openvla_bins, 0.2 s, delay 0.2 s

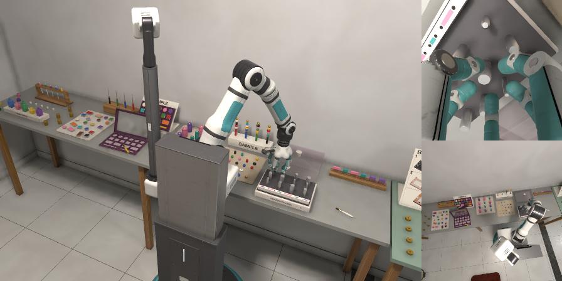R 349 142 1776, -4 83 55, 60 -42 68, 36, tips 0 -26 147, 24 -8 147, 15 21 147, -15 21 146, -25 -8 146. Base. Camera 1219, 4 -84 -55

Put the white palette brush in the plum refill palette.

169 140 110 128 130 129 58 128 128 128 128 128 128 128 128 128 128 128 128 128 128 128 128 128 128
